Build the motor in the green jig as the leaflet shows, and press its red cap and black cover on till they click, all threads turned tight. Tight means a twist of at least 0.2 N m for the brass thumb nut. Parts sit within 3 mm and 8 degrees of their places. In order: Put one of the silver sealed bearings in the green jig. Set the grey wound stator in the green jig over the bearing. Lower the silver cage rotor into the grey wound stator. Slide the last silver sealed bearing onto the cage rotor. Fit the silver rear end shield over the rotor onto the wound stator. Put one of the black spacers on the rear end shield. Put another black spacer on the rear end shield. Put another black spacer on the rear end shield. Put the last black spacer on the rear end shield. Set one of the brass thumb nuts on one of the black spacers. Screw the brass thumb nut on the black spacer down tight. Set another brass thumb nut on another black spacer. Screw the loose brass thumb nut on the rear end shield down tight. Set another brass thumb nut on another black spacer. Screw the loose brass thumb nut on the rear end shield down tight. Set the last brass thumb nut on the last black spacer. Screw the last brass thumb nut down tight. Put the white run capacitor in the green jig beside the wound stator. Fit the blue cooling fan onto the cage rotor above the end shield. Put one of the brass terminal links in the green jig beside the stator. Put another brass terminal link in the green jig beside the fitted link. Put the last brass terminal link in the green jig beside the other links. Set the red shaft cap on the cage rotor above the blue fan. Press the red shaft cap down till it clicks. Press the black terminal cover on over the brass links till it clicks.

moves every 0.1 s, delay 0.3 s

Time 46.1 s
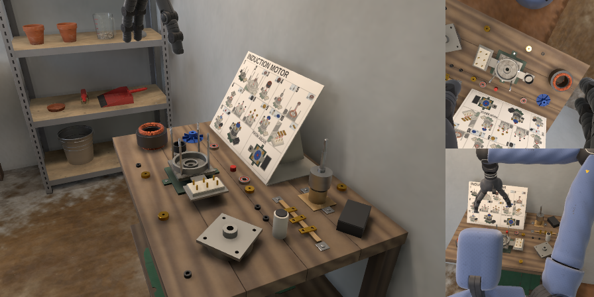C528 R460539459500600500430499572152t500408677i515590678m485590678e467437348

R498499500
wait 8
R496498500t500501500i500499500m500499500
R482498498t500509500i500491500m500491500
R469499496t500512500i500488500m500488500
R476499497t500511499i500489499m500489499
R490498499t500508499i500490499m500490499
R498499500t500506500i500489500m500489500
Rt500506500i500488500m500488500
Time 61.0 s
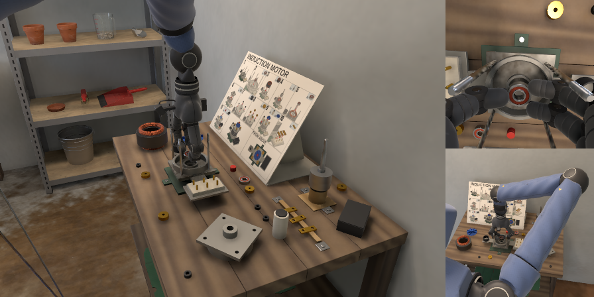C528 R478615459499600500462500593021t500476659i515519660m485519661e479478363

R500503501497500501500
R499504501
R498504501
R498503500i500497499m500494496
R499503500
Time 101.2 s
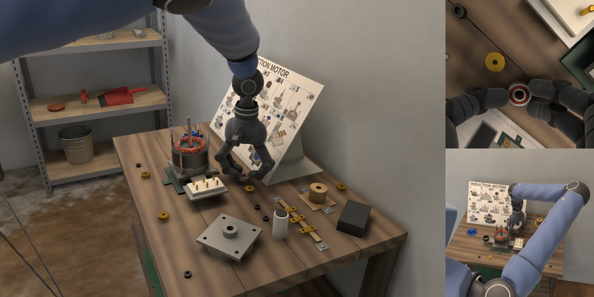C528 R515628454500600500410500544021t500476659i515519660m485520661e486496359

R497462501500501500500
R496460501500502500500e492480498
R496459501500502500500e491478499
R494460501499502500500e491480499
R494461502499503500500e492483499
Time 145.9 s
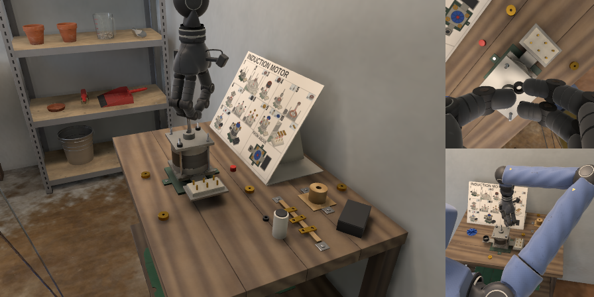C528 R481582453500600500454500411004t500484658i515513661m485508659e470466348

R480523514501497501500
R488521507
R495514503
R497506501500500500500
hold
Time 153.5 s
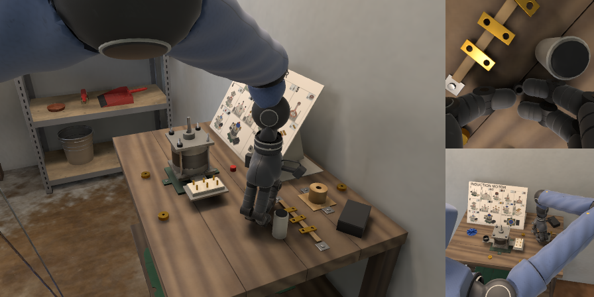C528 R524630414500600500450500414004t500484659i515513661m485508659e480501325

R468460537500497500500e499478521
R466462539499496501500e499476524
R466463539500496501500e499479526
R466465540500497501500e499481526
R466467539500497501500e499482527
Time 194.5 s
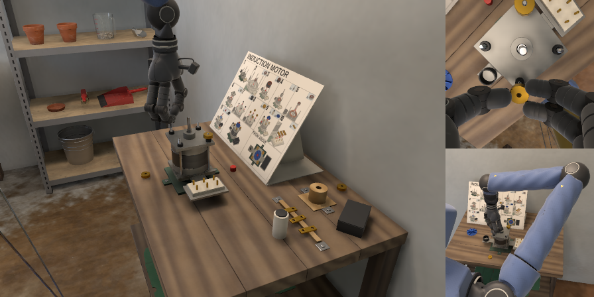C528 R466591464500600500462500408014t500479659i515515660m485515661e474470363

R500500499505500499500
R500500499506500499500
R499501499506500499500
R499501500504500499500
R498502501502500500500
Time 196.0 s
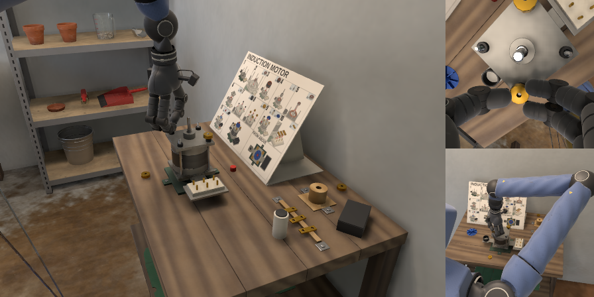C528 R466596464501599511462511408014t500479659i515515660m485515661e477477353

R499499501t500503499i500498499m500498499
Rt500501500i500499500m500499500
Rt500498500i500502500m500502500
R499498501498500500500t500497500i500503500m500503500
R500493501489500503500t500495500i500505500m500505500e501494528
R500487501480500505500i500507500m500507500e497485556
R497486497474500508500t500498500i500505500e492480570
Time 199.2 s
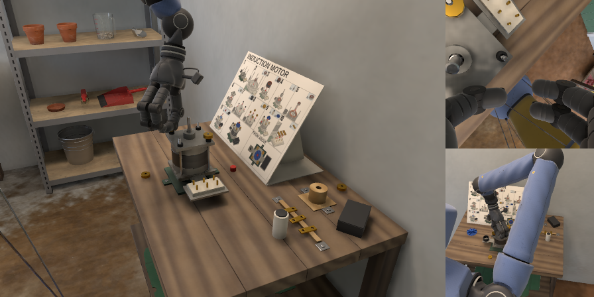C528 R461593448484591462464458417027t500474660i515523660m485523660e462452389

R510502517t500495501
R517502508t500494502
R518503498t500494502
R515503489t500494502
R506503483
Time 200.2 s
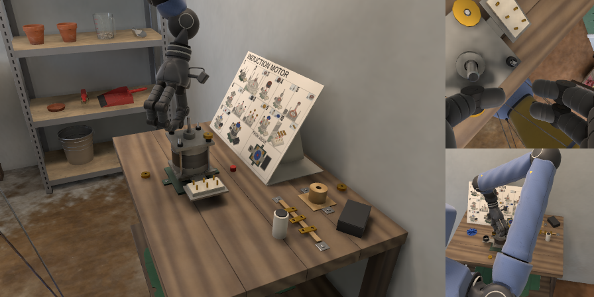C528 R465593449483591462465458416030t500471659i515523660m485523660e462453391

R489502519t500499501
R500502521
R510502517t500496502
R517502509t500494502
R518503498t500494502
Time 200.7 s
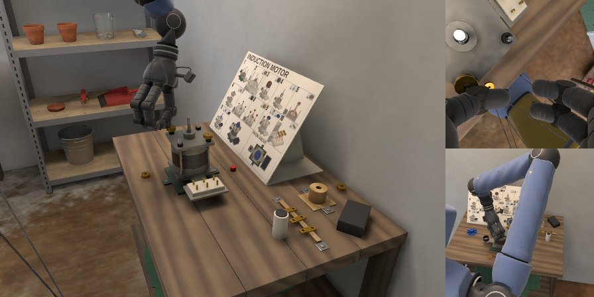C528 R457593453484591461465458417023t500478658i515523660m485523660e462453393

R515503489e501501500
R506502484t500494503
R497502481
R488502484
R480503491t500500501
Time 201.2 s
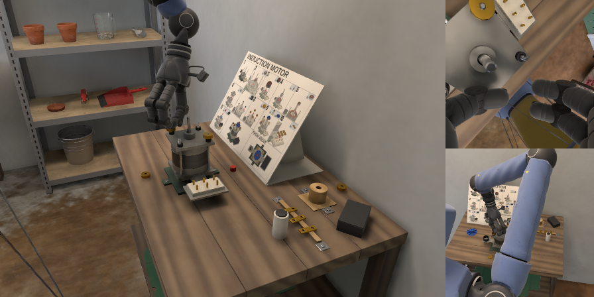C528 R465593453483591461465458416027t500474658i515523660m485523660e462454395

R477502502t500501500
R480502512
R489502519t500499501
R499503522
R509503517t500495502
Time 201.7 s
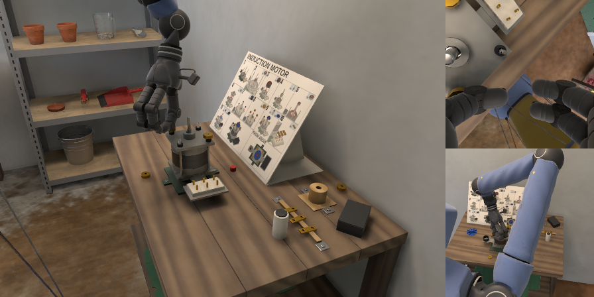C528 R459593449484591462464458417026t500475659i515523660m485523660e462453389

R516502509
R517502499t500492503e499502508
R515503490
R507503483t500493503
R498503479
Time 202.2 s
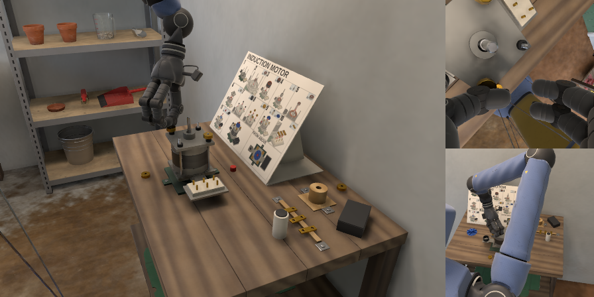C528 R462593456483591461465458416023t500478658i515523660m485523660e462454397

R488502483t500499501
R479502491t500502500
R476503501t500503499
R478504511t500502500
R488504519t500501500
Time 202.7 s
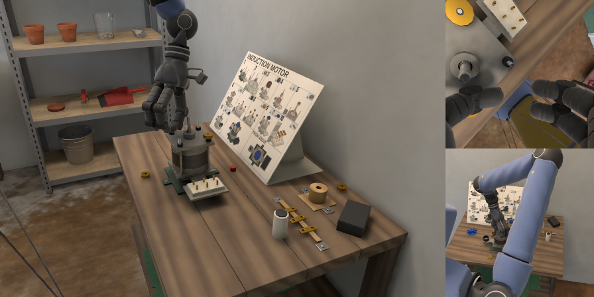C528 R464593448484591462464459416031t500470660i515523660m485523660e462453390

R499504521
R509504517t500496502e498504524
R516504509t500493503
R518504499t500491504
R516504489t500490504
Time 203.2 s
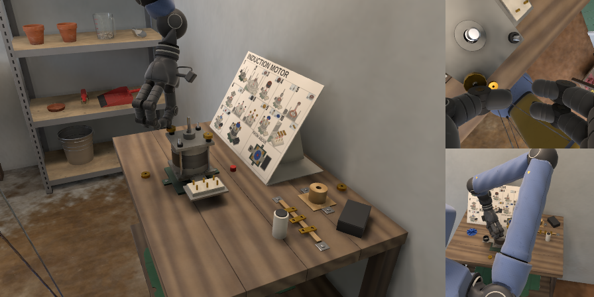C528 R458594455484591461465458416020t500481656i515523660m485523660e462454395

R509504482t500490504
R499504480t500491504
R488504483
R479504490t500500502
R474505500t500504500
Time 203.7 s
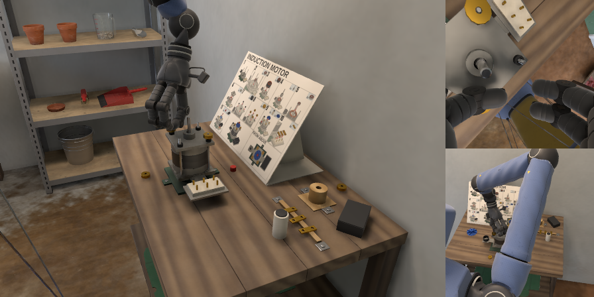C528 R466594452484591462465459416029t500472659i515523660m485523660e462454394

R474505511t500505500
R483506519t500502501
R497506521
R503505516t500496502
Rt500492503
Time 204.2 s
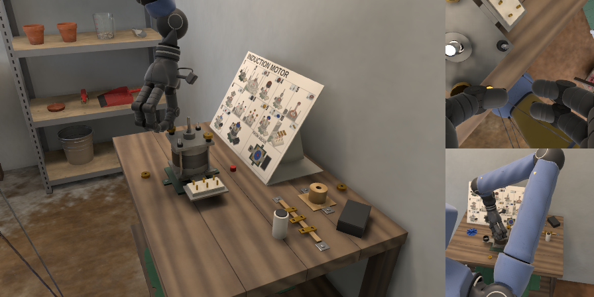C528 R458593451484591463463460417025t500476659i515523660m485523660e463453389

R500503502t500490504
Rt500488504
Rt500488504
R505502503t500487504e498501511
R514500504t500487504
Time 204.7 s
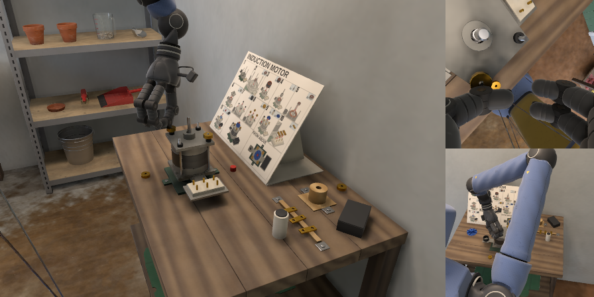C528 R458594455484591462465458416020t500481657i515523660m485523660e462454396

R516498505502500499500t500488504
R511495508508500496500t500491503
R511495510517489494500
R516499514526472493500t500504499
R509505514525462496500t500508498
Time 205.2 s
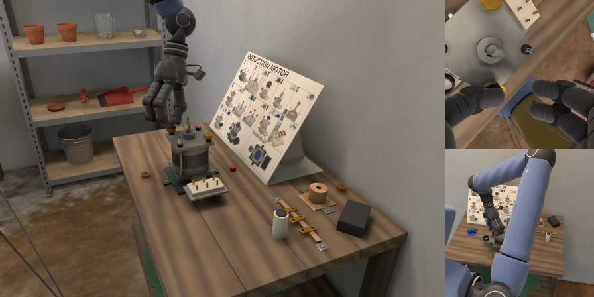C528 R464593458485592465465462415032t500469660i515523660m485523660e461454396

R494509511518458499500t500508498e505504463
R489509507511468500500t500505498e503504479
R493507504505486500500
R497504502
hold
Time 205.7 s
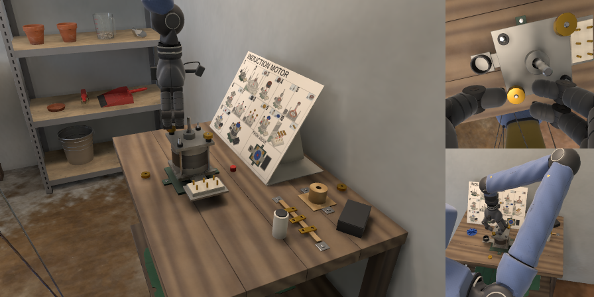C528 R467596464500600498519498402027t500474660i515523660m485523660e464453373

R499500500
hold
hold
hold
R498500500t500504500i500495500m500495500
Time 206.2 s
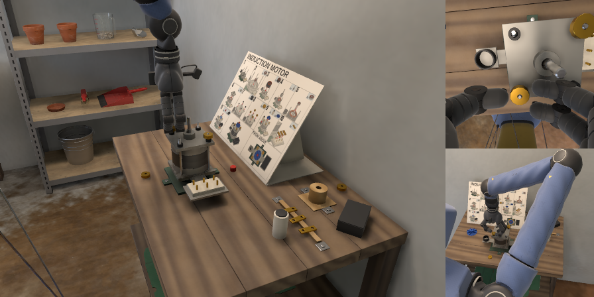C528 R466598464500600500525500403026t500475658i515523660m485523660e465454371

hold
R499500500i500495500m500495500
R499501500t500503500i500495500m500495500
Rt500498500i500495500m500495500
R499500500500503500500t500498500i500495500m500495500
R499500500500518500500i500495500m500501500
R499500501500534500500i500495500m500501500e506509498
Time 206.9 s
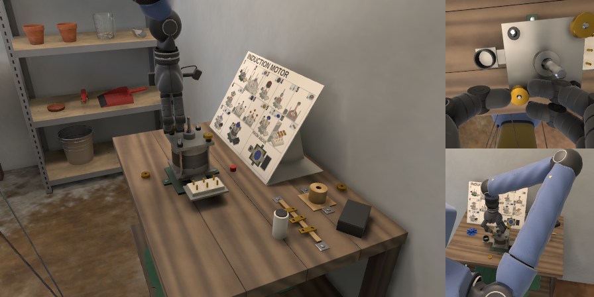C528 R466598464500600500525500403017t500479659i515518660m485518660e465454371

R499499501499541499500i500495500
R498499501499541499500t500502500i500499500m500499500
R498499501500542500500t500508497i500496497m500493497
R498499501500542500500t500515493i500492494m500488494e507511494
R497499501500542500500t500518490i500488492m500483490
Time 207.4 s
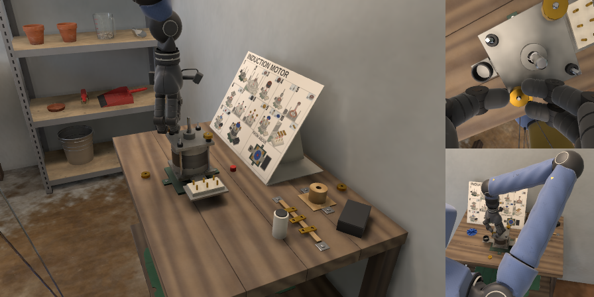C528 R466598464500600500482500402015t500477659i515510661m485518661e467457369

R497499502500540499500t500516491i500492496m500483491
R498499502500525500500t500517490i500492496m500480490e504506499
Rt500518489i500492496m500479489
Rt500519489m500478488
Ri500492496
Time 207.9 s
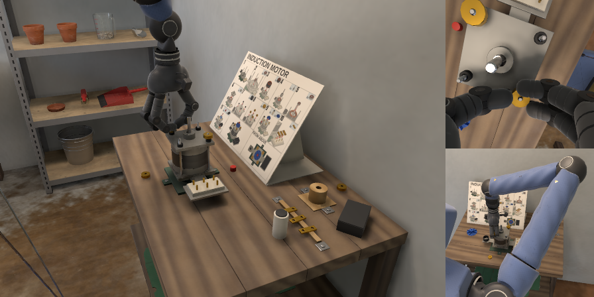C528 R467598464500600500417500444009t500480658i515505657m485519661e470463366

Rt500514492i500494497m500482491
R497499502t500505497i500498499m500493497
R498498502t500499500i500501500m500501500
R498498503t500497500i500503500m500502500
R498497503500497500500t500496500i500505500m500504500
R498497503500482500500t500495500i500506500m500504500
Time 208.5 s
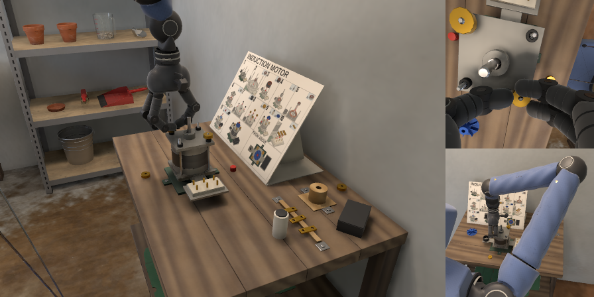C528 R467598464500600500413500450008t500481659i515504658m485520662e470462366

R498497503500466500500t500495500i500519501m500507499
R497498503500458500500t500497500i500520502m500502499e495491505
R498499501500457499500t500499500i500513502m500499498
R499498500500458500500i500504501
R499499499500458500500e494493503
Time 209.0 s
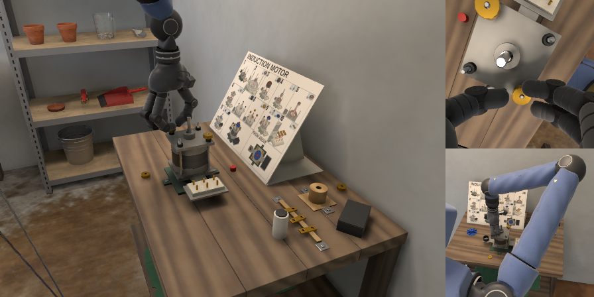C528 R466598465499600500436500423023t500475659i515516658m485526662e470461367

R499499500500458500500
R498498501500461500500
R498498501500476500500
Re499498501
hold
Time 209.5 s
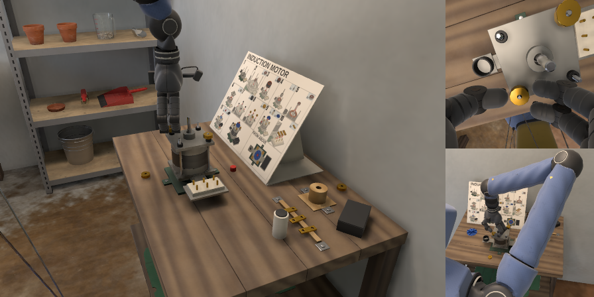C528 R466598464500600500511500401027t500475659i515524660m485524660e466455370

hold
R499500500t500505500i500497501m500496500
R499501500i500496501m500495500
R499501500t500505500i500495500m500495500
Rt500499500i500495500m500495500
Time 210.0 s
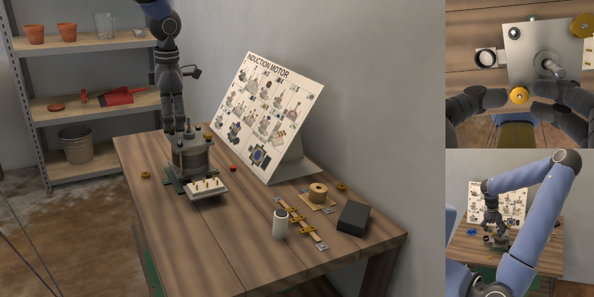C528 R466597464500600500525500403026t500475659i515524660m485524660e464454371

R499500500t500498500i500495500m500495500
R499500500500503500500i500495500m500495500
R499500500500518500500i500495500m500498500
R499500501500534500500i500495500m500500499e507510495
R498499501500541500500i500495500
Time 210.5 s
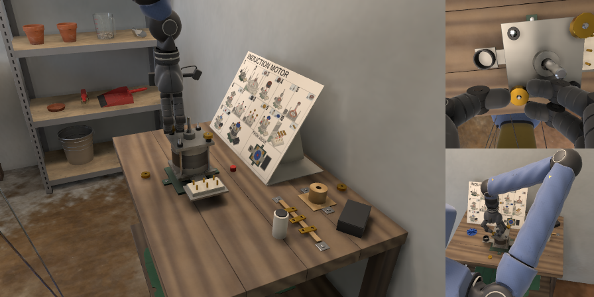C528 R466598464500600500524500403017t500477658i515517660m485517660e465454371

R498499501500542499500i500495500m500500499
R498499501500542499500t500505499i500498499m500497499e507510497
R498499502500541500500t500512495i500494496m500491496
R498499502500542500500t500517491i500490493m500485493e506510497
R498499502499539500500t500517490i500488493m500483491
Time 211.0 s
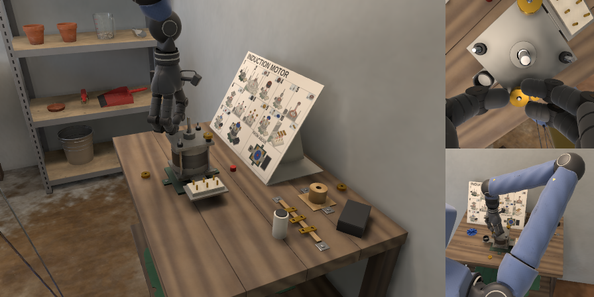C528 R466598464500600500458500409015t500477659i515510660m485518660e468459368

R498499502499524500500t500518490i500488493m500480490
R498499502500508500500
hold
Ri500488493m500479489
Rt500513492i500491495m500484492
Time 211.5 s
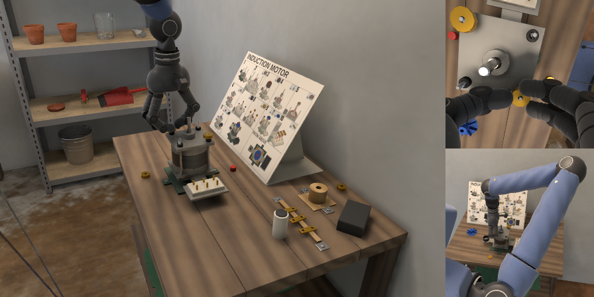C528 R466598464500600500414500450010t500481658i515508659m485519661e470463367

Rt500505498i500498499m500494498
R498499502t500499500i500502500m500501500
Rt500498500i500504501m500502500
R498499503500497500500t500496500i500505501m500504500
R497497503500480500500t500495500i500507501m500505500
R497496504500461500500t500494500i500517501m500507499e495491505
R496497503500453500500t500497500i500520501m500503499e493488506
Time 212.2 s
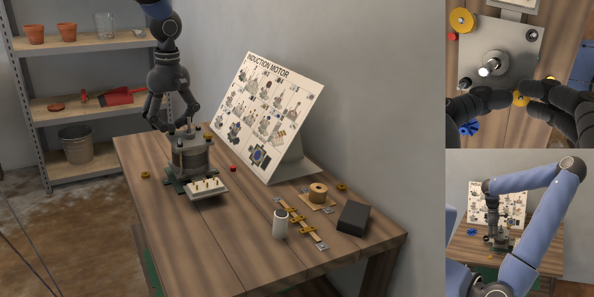C528 R467598464500600500413500450011t500480658i515507658m485520662e470463366

R496498502500451500500i500519501m500501499e493489506
R498499501500452500500i500506501m500499499e494492504
R499501500500454500500i500498500
R499504501501467500500
R499506501500486500500
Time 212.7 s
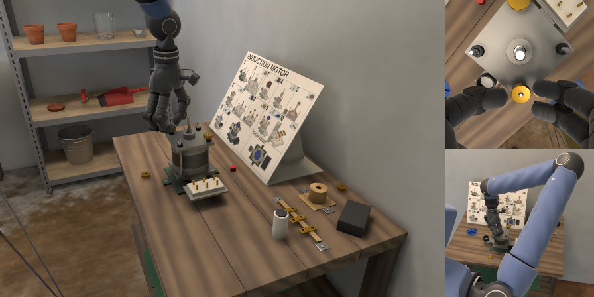C528 R466597465500600500464500407030t500474658i515527660m485526661e467458369

R499504500
Re501500500
hold
hold
R498499501t500501500i500499500m500498500
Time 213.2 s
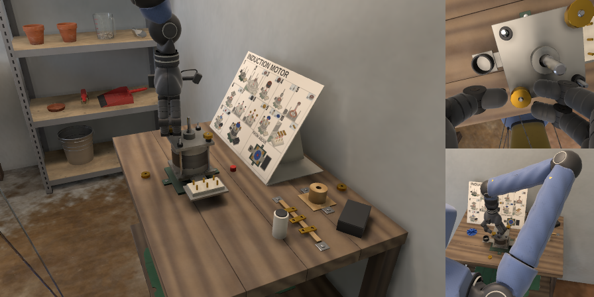C528 R466600465500600500511500401029t500474658i515525660m485525660e467457371

Rt500504500i500496500m500495500
Rt500504500i500496500m500495500
Rt500504500i500496500m500495500
Rt500503500i500496500m500495500
Rt500498500i500496500m500495500
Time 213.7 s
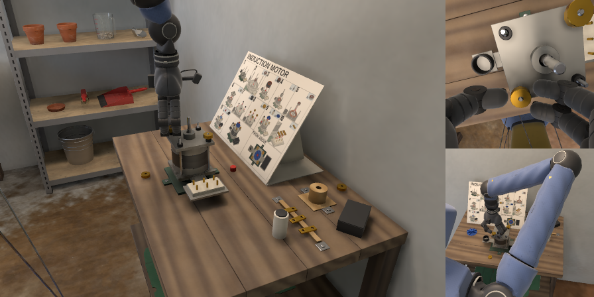C528 R466600465500600500511500401026t500475659i515524660m485523660e466456371

Ri500496501m500498500
Ri500496501m500500499
Ri500495500
Rt500506498i500497498m500495498
Rt500513494i500492495m500490495
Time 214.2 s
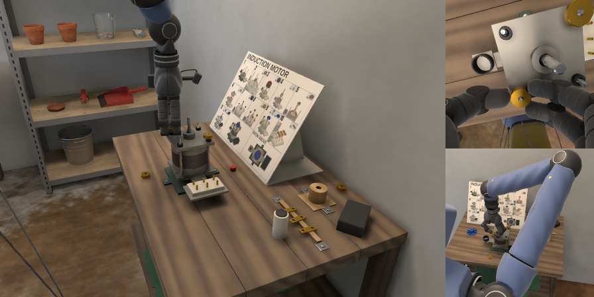C528 R466600465500600500511500401019t500477659i515518660m485518661e466456371

Rt500518491i500488492m500485493
Rt500514492m500487493
Rt500511495i500491496m500488495
hold
R499498500500506500500
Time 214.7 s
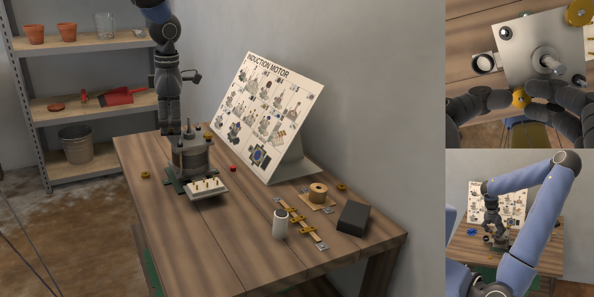C528 R466600465500600500511500401012t500481657i515515659m485516659e466456371

R499499500500513500500
R499499500500516499500t500512494
R499499501500517499500t500513493i500490495m500486493e503504498
R499499501500517500500t500515491i500489494m500484492
R499499501500517500500t500516490i500488493m500483491
R499499501500518500500
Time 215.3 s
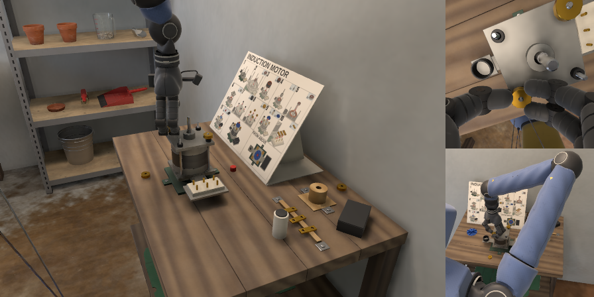C528 R466600465500600500495500400012t500480658i515514659m485516660e467458370

R499499501500518500500t500516491i500488494e502504499
R499499500500517500500
R498498501500517499500
R499499501499517499500
R499499501499517500500
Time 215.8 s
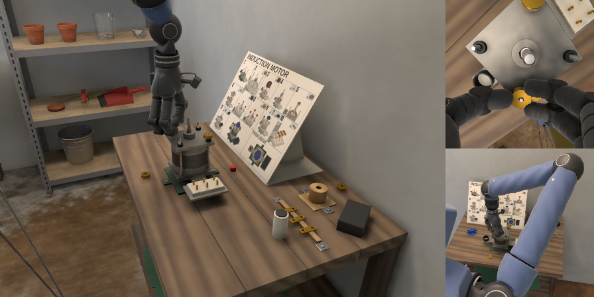C528 R466600465499600500463500407012t500481657i515514659m485516660e469460369

R498499501500514500500
R498499501500509500500
R499499501500506500500
R498499501500506500500
R498499501500506499500
